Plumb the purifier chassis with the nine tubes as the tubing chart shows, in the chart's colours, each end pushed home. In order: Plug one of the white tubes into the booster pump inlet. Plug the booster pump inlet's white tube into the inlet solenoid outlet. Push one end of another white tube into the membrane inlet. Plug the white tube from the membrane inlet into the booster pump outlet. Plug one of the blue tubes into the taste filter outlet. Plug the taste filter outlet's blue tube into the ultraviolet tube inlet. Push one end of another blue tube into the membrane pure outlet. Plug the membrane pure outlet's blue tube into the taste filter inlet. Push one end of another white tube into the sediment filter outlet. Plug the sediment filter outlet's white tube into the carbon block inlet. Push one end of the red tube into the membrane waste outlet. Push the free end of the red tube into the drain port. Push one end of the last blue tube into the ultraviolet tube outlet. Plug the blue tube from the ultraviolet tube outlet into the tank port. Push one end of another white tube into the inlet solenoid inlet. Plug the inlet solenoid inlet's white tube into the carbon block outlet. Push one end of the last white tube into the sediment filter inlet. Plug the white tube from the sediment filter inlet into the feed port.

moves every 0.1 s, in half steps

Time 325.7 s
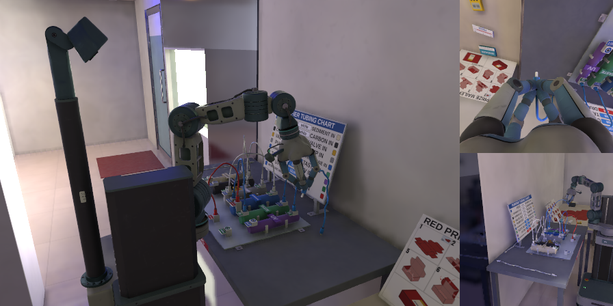C518 R555604491531595502520491598004t500491659i510500659m500513658r487500658e465555501

R444520589532552481500
R442524589527548476500
R438534587519542475500
R436544588511534479500
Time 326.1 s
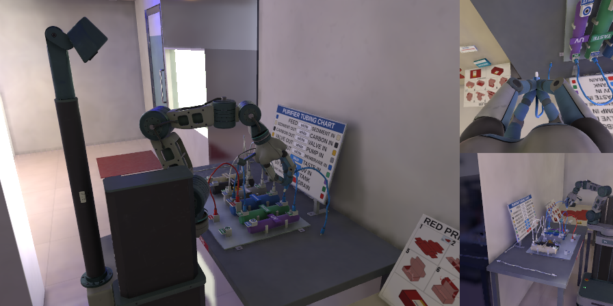C518 R543610510549587506549467581003t500491659i510500659m500513658r487500658e440560510

R434556583507524483500
R436560573503516486500
R452546548501508492500
R474530526500504496500
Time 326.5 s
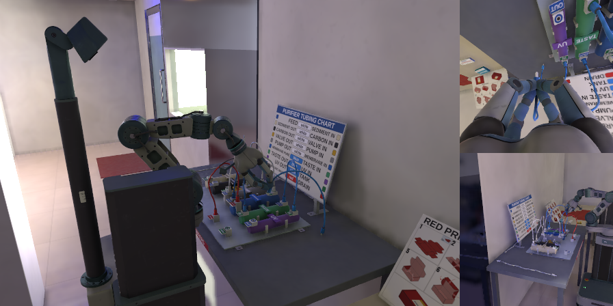C518 R530621526559581502555458573003t500491659i510500659m500513658r487500658e421568515

R486522514
R487520516e484498528
R484520517498502499500e479488572
R486520518499502497500e478480601
